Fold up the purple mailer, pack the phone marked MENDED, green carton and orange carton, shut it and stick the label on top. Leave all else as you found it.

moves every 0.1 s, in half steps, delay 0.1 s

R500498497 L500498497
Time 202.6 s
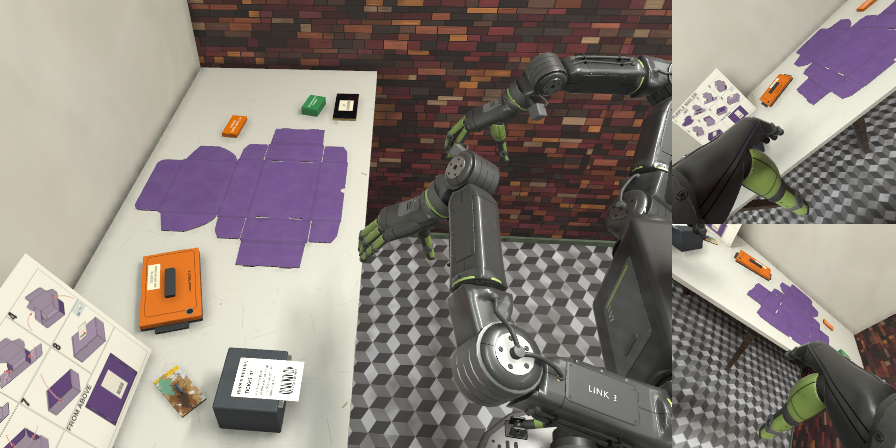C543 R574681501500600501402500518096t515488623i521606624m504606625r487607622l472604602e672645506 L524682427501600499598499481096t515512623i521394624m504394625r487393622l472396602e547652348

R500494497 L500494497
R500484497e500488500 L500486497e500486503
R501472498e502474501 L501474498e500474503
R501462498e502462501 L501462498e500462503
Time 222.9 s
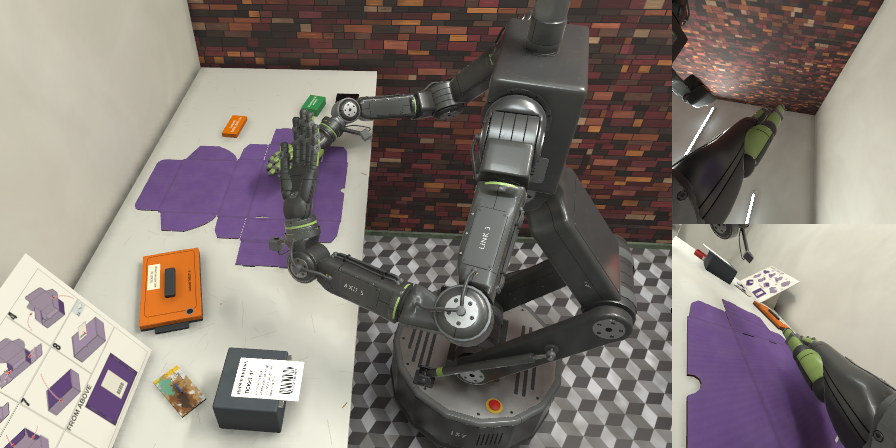C543 R472726537467588467437453438028t556604575i527641601m504653602r483645597l460623586e573700592 L464640452435425508447538424030t555396575i527357597m505347602r483355598l460377585e548682391

L476494501552572432500e489466485
L477500499552570434500e490468487
L479506500554564436500e494468485
L482512500554560438500e493468486
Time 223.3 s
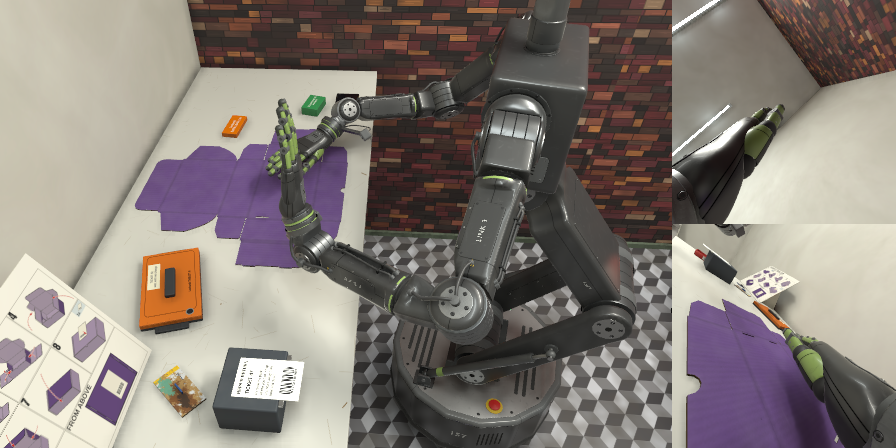C543 R472726537467588467437453438028t556604575i527641601m504653602r483645597l460623586e573700592 L457641453413460527453586479030t555396575i527357597m505347602r483355598l460377585e546674388

L483516499555556441500e493470489
L484518497553548446500e495470491
L487520497550542450500e495470491
L490522497549536455500e496474492
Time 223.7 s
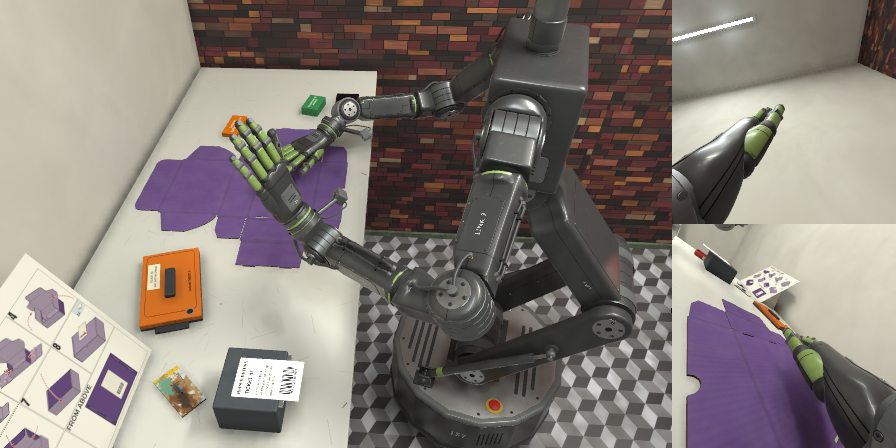C543 R472726537467588467437453438028t556604575i527641601m504653602r483645597l460623586e573700592 L453646453416482551497596529030t555396575i527357597m505347602r483355598l460377585e544667385

L491522495545528459500e497480495
L492518494540524465500e497480495
L494518495533518470500e497480495
L495514496528514476500e498484496
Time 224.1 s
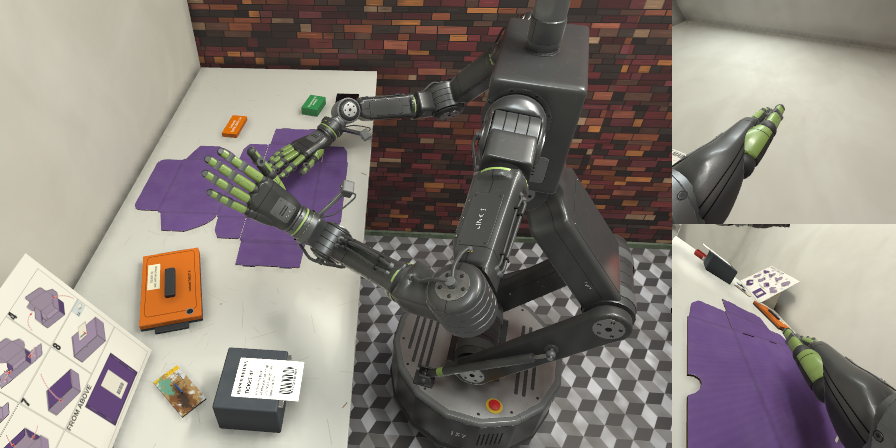C543 R472726537467588467437453438028t556604575i527641601m504653602r483645597l460623586e573700592 L451652452424487563532577555030t555396575i527357597m505347602r483355598l460377585e544662383

L500510497521510481500
L501508498513506488500
L503502500507502495500
L502498501
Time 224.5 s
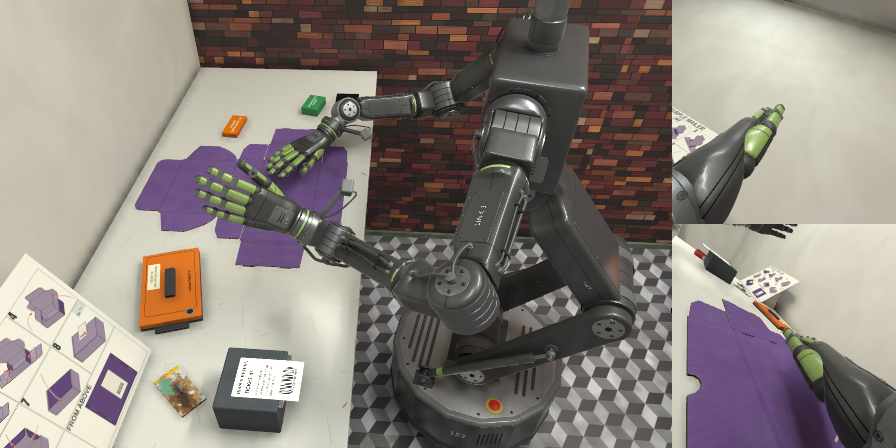C543 R472726537467588467437453438028t556604575i527641601m504653602r483645597l460623586e573700592 L450655452426487567545564562030t555396575i527357597m505347602r483355598l460377585e544659383

hold
hold
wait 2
L503496500
hold
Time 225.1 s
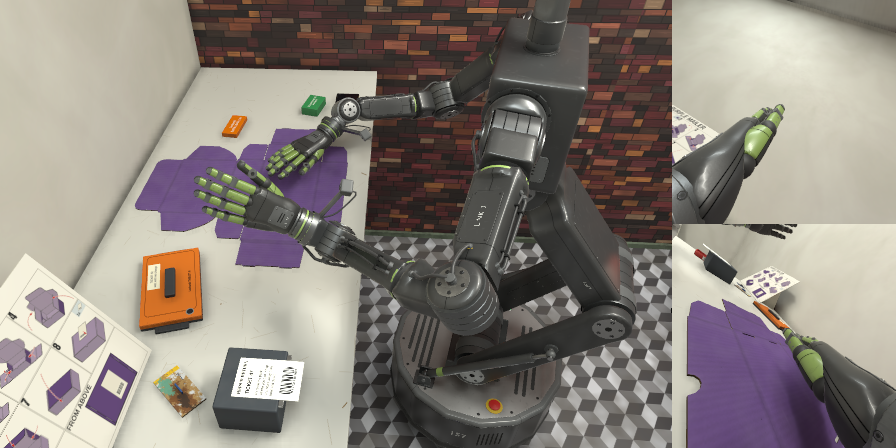C543 R472726537467588467437453438028t556604575i527641601m504653602r483645597l460623586e573700592 L450655452426487566545564563030t555396575i527357597m505347602r483355598l460377585e544660383

hold
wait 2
L504496501503502500500
L505496504504506501500
L508494506509510502500e494494500
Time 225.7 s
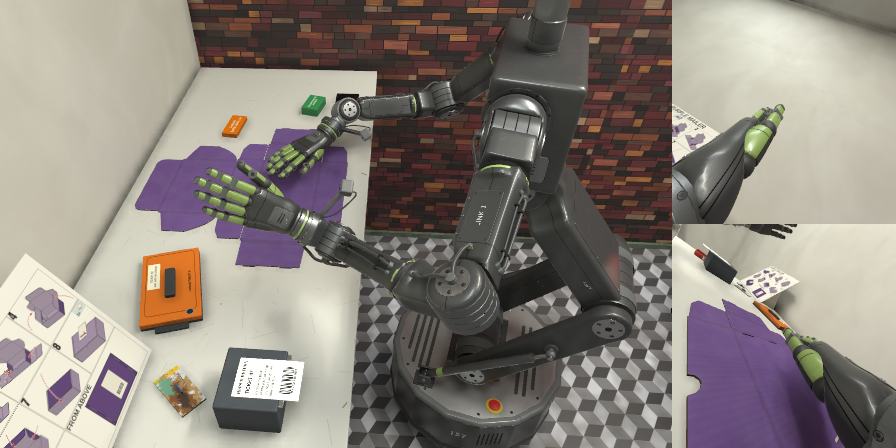C543 R472726537467588467437453438028t556604575i527641601m504653602r483645597l460623586e573700592 L450655452427486567546563563030t555396575i527357597m505347602r483355598l460377585e544659383

L509494508513514503500e492492501
L509494511515518504500e493498502
L511496512516522503500e495502503
L514494512519526503500e493496502
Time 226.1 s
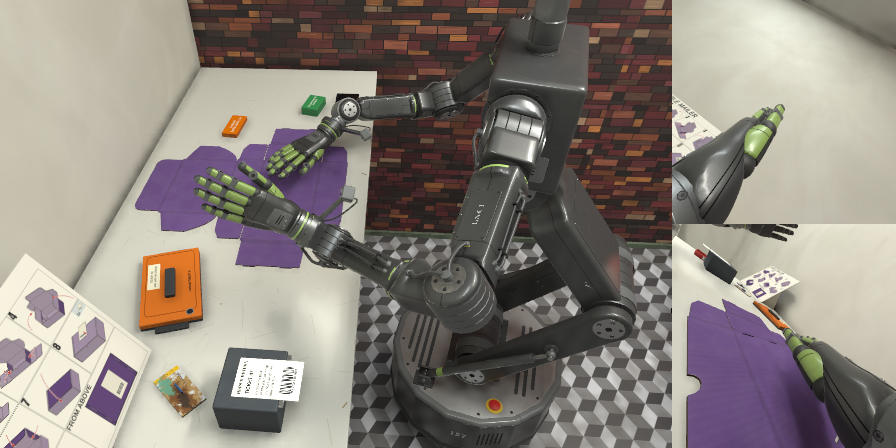C543 R472726537467588467437453438028t556604575i527641601m504653602r483645597l460623586e573700592 L452654454437476574553557563030t555396575i527357597m505347602r483355598l460377585e542659383

L515494513520528504500e493498502
L518496515522532502500e493498502
L521500515521538500500e490492502
L521500515520542498500e490492502
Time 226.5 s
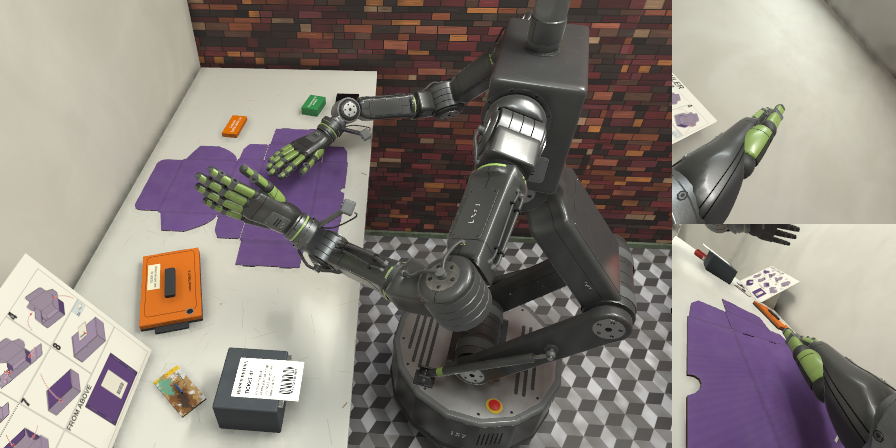C543 R472726537467588467437453438028t556604575i527641601m504653602r483645597l460623586e573700592 L456653457457463582567548557030t555396575i527357597m505347602r483355598l460377585e540658384

L524502515521544497500e489494504
L524506515519548493500e488494505
L525508513517550489500e493492502
L527510512517552486500e493492502
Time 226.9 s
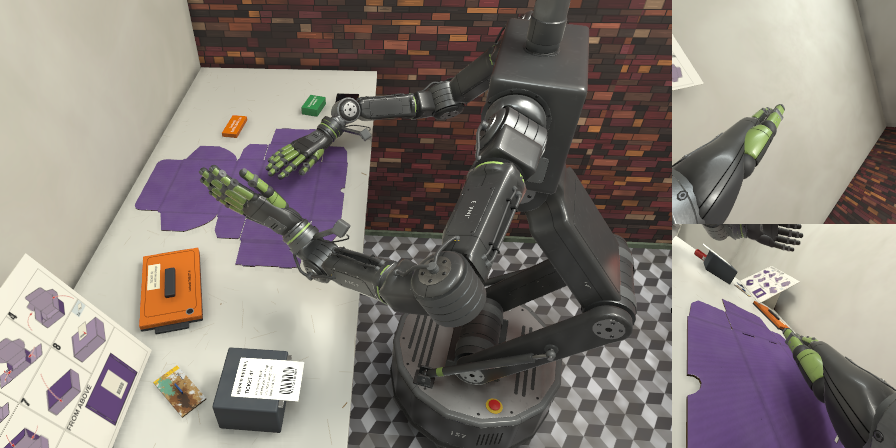C543 R472726537467588467437453438028t556604575i527641601m504653602r483645597l460623586e573700592 L461654459481453586584538539030t555396575i527357597m505347602r483355598l460377585e538657384

L527514512514554483500e489490504
L525516511511554481500e489492504
L524520509508552475500e493492502
L523522506505550473500e493492502
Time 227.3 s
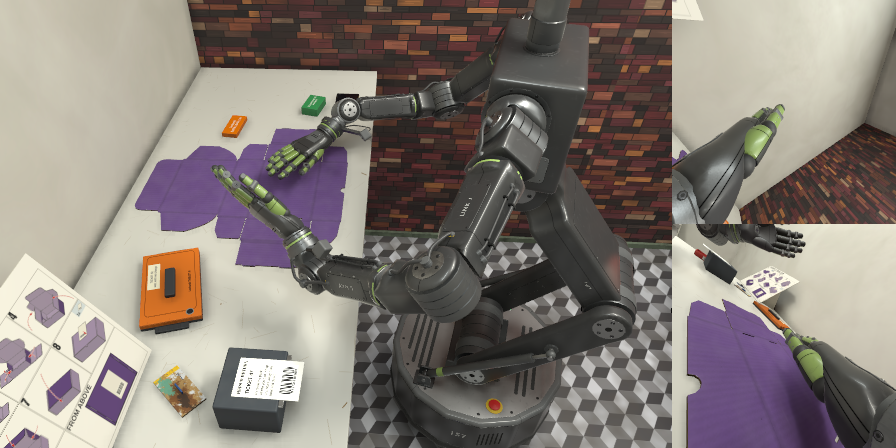C543 R472726537467588467437453438028t556604575i527641601m504653602r483645597l460623586e573700592 L467657461508444583597522505030t555396575i527357597m505347602r483355598l460377585e536655385

L522522502503548471500e493490502
L520524504502546470500e493492502
L519526503499542467500e493492502
L516526500496538468500e497492500
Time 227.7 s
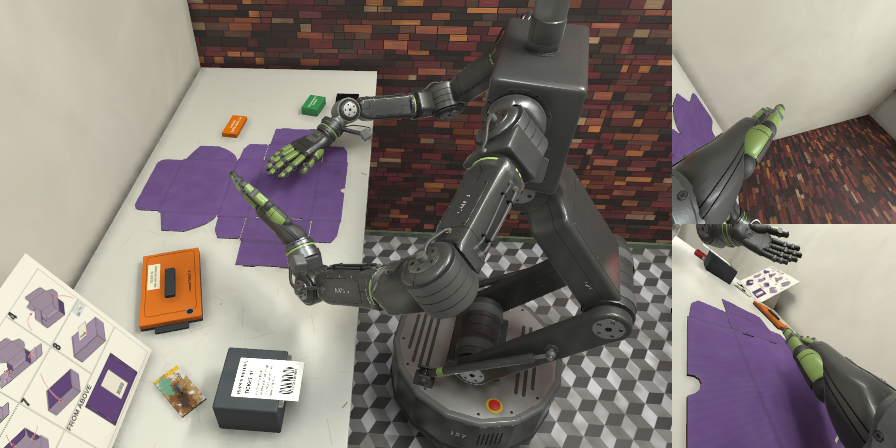C543 R472726537467588467437453438028t556604575i527641601m504653602r483645597l460623586e573700592 L472663462523439575596500471030t555396575i527357597m505347602r483355598l460377585e535653385

L514524499494534469500e497490500
L513522500494530469500e497490500
L511522499495526472500e496496502
L510520498494522476500e496496502
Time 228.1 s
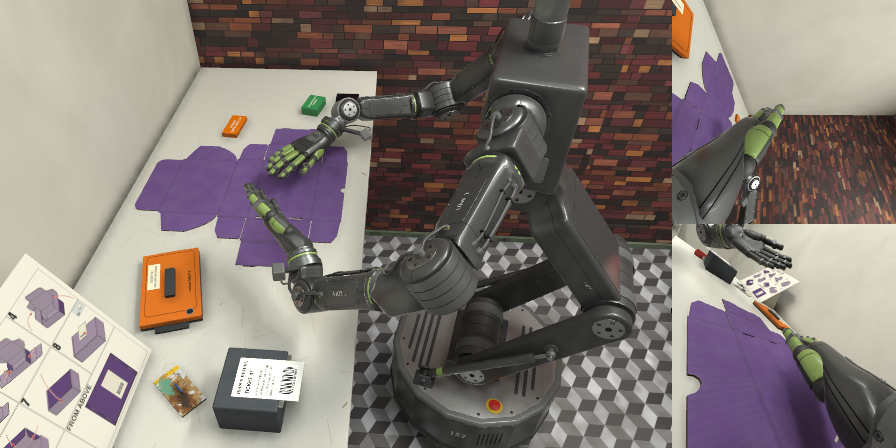C543 R472726537467588467437453438028t556604575i527641601m504653602r483645597l460623586e573700592 L475669461526435571581475447030t555396575i527357597m505347602r483355598l460377585e534651386

L510516498494518479500
L508512499496514483500
L506508500496510489500
L503504500498506493500
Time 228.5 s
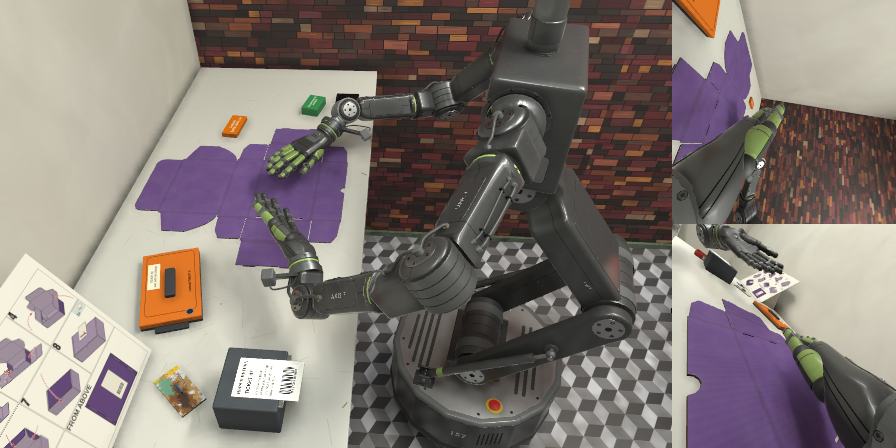C543 R472726537467588467437453438028t556604575i527641601m504653602r483645597l460623586e573700592 L476673461525433570571464440030t555396575i527357597m505347602r483355598l460377585e534650386

hold
L504498501
hold
hold
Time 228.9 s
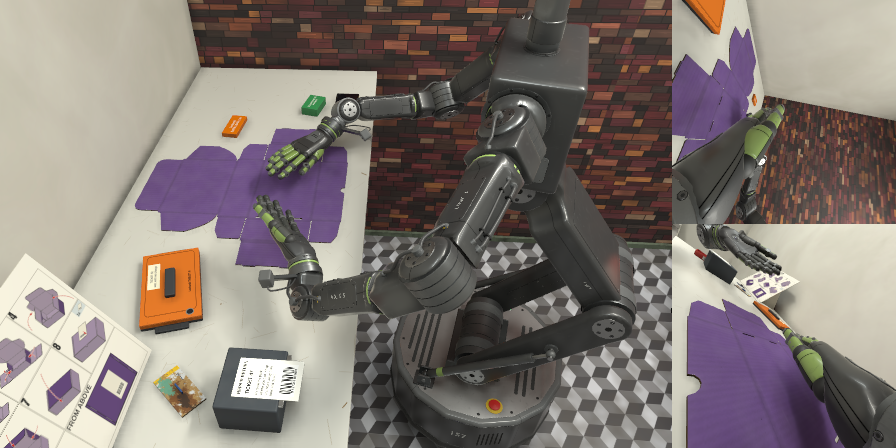C543 R472726537467588467437453438028t556604575i527641601m504653602r483645597l460623586e573700592 L477673460525433570569462439030t555396575i527357597m505347602r483355598l460377585e534650386

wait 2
L499496504497498503500
L492496509495494506500
L488494514495490509500
L485494518494486513500
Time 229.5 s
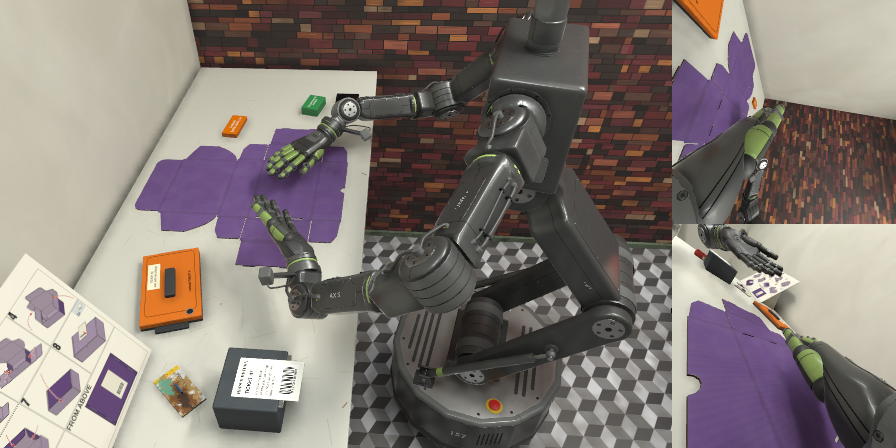C543 R472726537467588467437453438028t556604575i527641601m504653602r483645597l460623586e573700592 L475673462525436573573463443030t555396575i527357597m505347602r483355598l460377585e534650386

L479494522493482518500
L474492525490480521500
L471490528486476522500
L467490533482474524500
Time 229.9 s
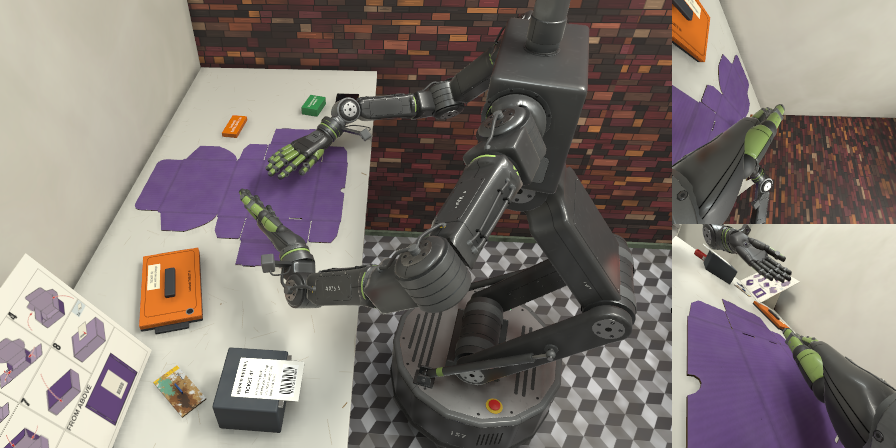C543 R472726537467588467437453438028t556604575i527641601m504653602r483645597l460623586e573700592 L469672467523444580584470455030t555396575i527357597m505347602r483355598l460377585e532651387

L465492533480472527500e496512505
L462492533477470528500e500516503
L462492536472470527500e495514506
L462492536468470528500e495512506
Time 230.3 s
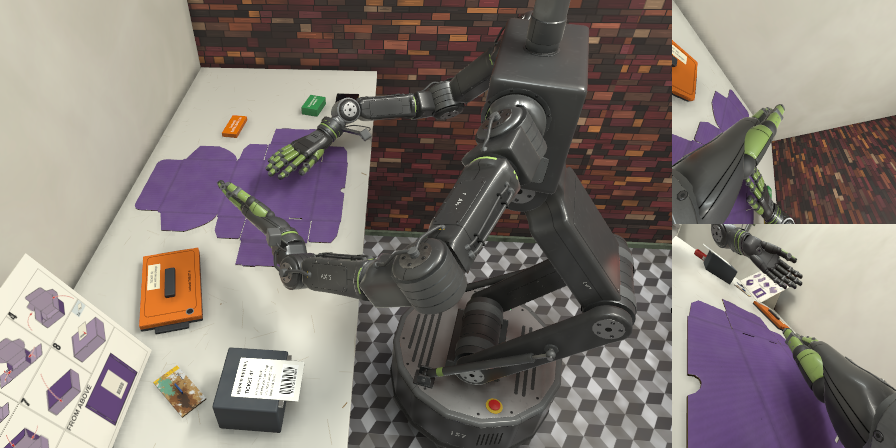C543 R472726537467588467437453438028t556604575i527641601m504653602r483645597l460623586e573700592 L459672475513465593597485481030t555396575i527357597m505347602r483355598l460377585e531654388

L463496534464472527500e494514508
L466498534461474525500e494514508
L469500531458478525500e496518507
L476502529454482524500e496518507
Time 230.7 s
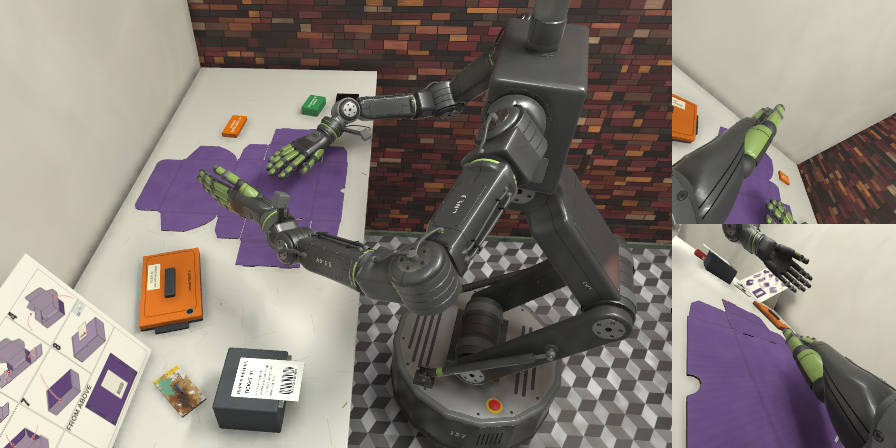C543 R472726537467588467437453438028t556604575i527641601m504653602r483645597l460623586e573700592 L450673483499495600600502502030t555396575i527357597m505347602r483355598l460377585e530657390

L484504526451486521500e498516506
L492506522449492520500e499520507
L500510518448498519500e501522508
L508512512448502519500e500518506
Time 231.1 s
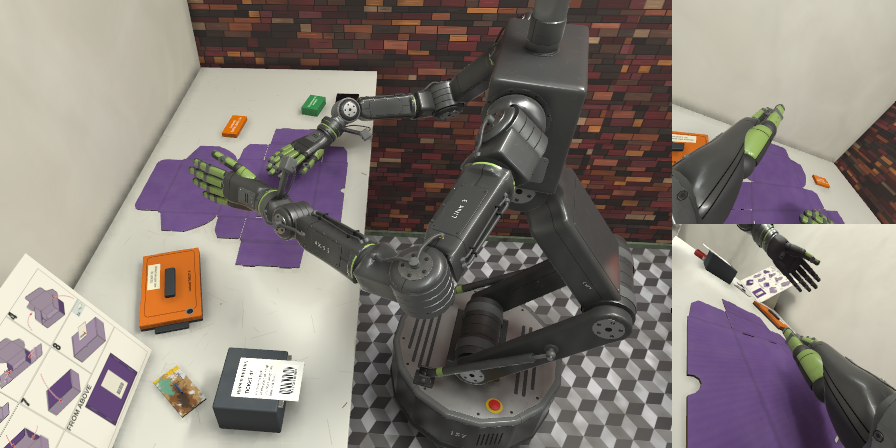C543 R472726537467588467437453438028t556604575i527641601m504653602r483645597l460623586e573700592 L447676487490530595598519504030t555396575i527357597m505347602r483355598l460377585e530661391

L521512512443512518500e500518506
L527510505446518517500e502520507
L536510501449522517500e503520505
L542510496451528518500e503520505
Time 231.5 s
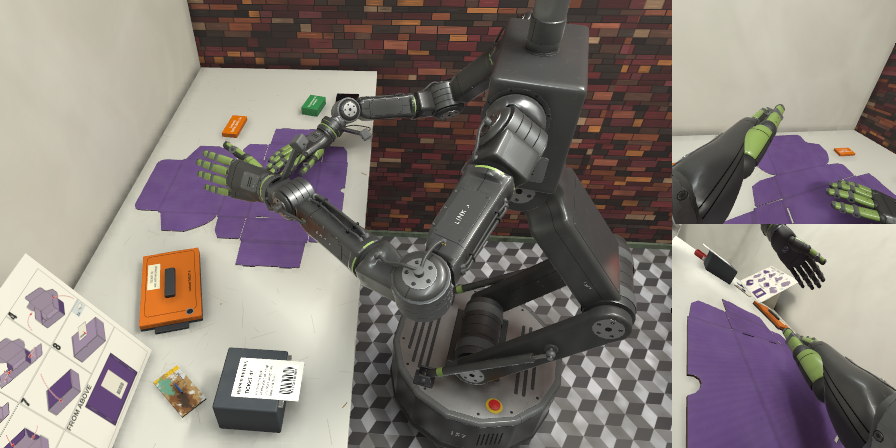C543 R472726537467588467437453438028t556604575i527641601m504653602r483645597l460623586e573700592 L452680488494561579595528486030t555396575i527357597m505347602r483355598l460377585e530664392

L547506490452532517500e506520505
L551502486456536518500e506518505
L554502483459540518500e507518504
L555502478463542516500e506516502
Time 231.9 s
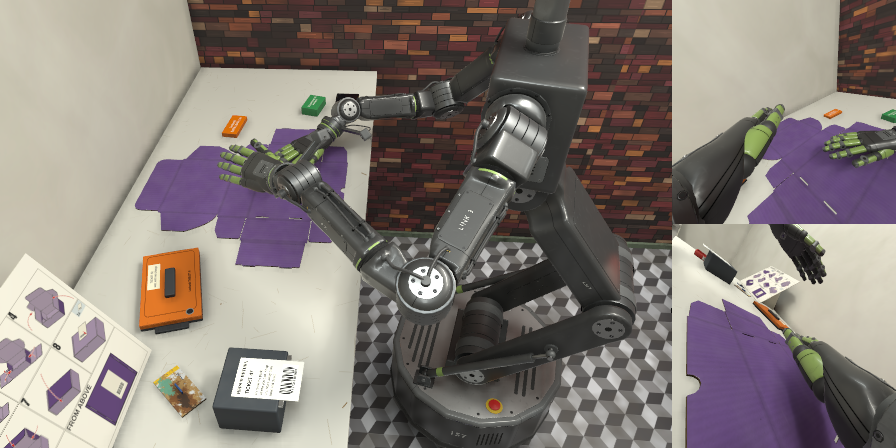C543 R472726537467588467437453438028t556604575i527641601m504653602r483645597l460623586e573700592 L462683484501584554583530452030t555396575i527357597m505347602r483355598l460377585e532668392

L555498475467542517500e507518504
L552498473470540517500e507518504
L547496472474540515500e506512502
L544496472477538515500e506514502
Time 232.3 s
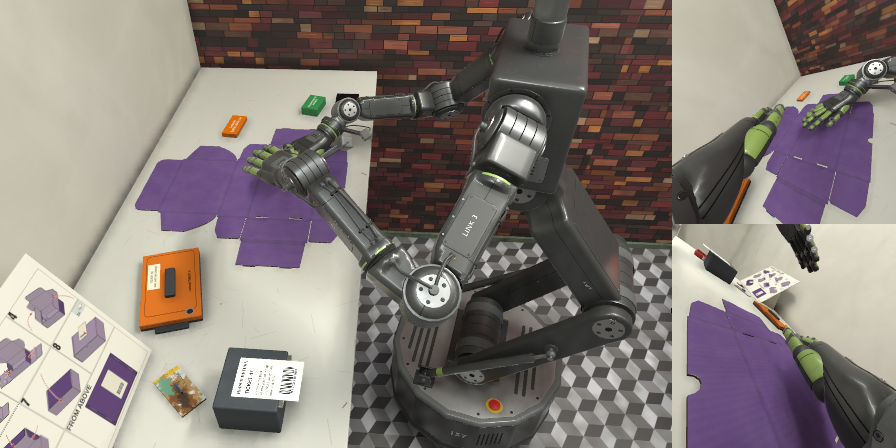C543 R472726537467588467437453438028t556604575i527641601m504653602r483645597l460623586e573700592 L475683477503595530556523421030t555396575i527357597m505347602r483355598l460377585e534672393

L540496474481536513500e506512502
L536496476484532513500e506510502
L532496477488528511500e506510502
L527498481491522508500e506510502
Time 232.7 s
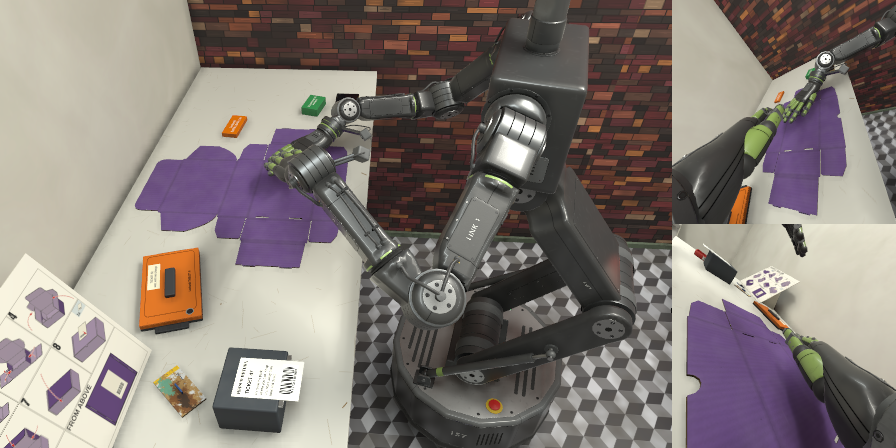C543 R472726537467588467437453438028t556604575i527641601m504653602r483645597l460623586e573700592 L482683471499598518532518407030t555396575i527357597m505347602r483355598l460377585e536675393

L522496487492518506500e502504501
L515496492493514505500e499500502
L509498495496508502500e499500502
hold
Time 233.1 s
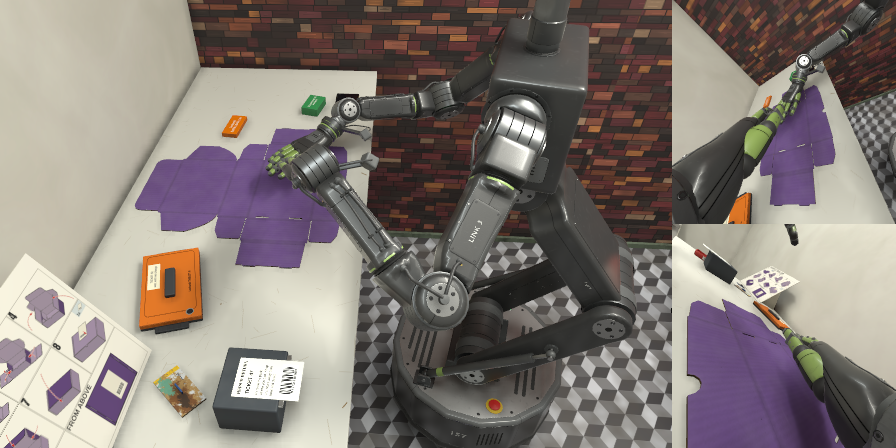C543 R472726537467588467437453438028t556604575i527641601m504653602r483645597l460623586e573700592 L485683468497599514522514404030t555396575i527357597m505347602r483355598l460377585e536675393

L503498500
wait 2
R502502501 L500496500505498491500
R500506503 L497494497510494479500
R497510503 L491492495515490466500
